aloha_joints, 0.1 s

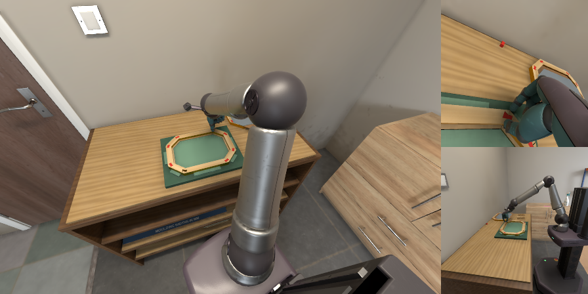R joints 37 25 28 98 -50 32 59, 584 -170 65, 0 0 -100, 80 -60 0, 6, tips 15 31 124, 16 62 125, 7 43 70, -10 41 63, -21 39 57. Torso joints 537. Base. Camera 11 114 602, 59 -34 -73, -49 -87 0
[0.639, 0.443, 0.481, 1.711, -0.870, 0.566, 1.024, 0.07, 0.015, 0.031, 0.124, 0.016, 0.062, 0.125, 0.007, 0.043, 0.070, -0.010, 0.041, 0.063, -0.021, 0.039, 0.057, 0.537, 0.000, 0.000, 0.000]

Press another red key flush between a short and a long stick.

[0.642, 0.443, 0.483, 1.707, -0.866, 0.568, 1.019, 0.05, 0.015, 0.032, 0.124, 0.015, 0.062, 0.125, 0.006, 0.042, 0.071, -0.010, 0.041, 0.064, -0.021, 0.040, 0.059, 0.537, 0.000, 0.000, 0.000]
